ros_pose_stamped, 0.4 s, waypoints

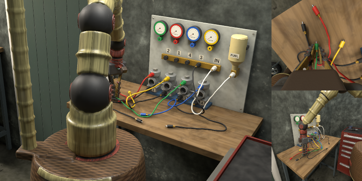R 661 73 26, 3 3 -100, 69 -72 0, 13. Base. Camera -915 -298 746, 91 15 -39, 18 -98 3
pose: {position: {x: 0.6610, y: 0.0731, z: 0.0262}, orientation: {x: -0.927, y: -0.374, z: -0.018, w: 0.008}}
gripper: {position: 0.0130}
base: {forward: 0.0000, left: 0.0000, turn_left: 0.000}

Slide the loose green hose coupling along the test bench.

pose: {position: {x: 0.6620, y: 0.0720, z: 0.0253}, orientation: {x: -0.927, y: -0.375, z: -0.017, w: 0.008}}
gripper: {position: 0.0000}
base: {forward: 0.0001, left: 0.0000, turn_left: 0.000}
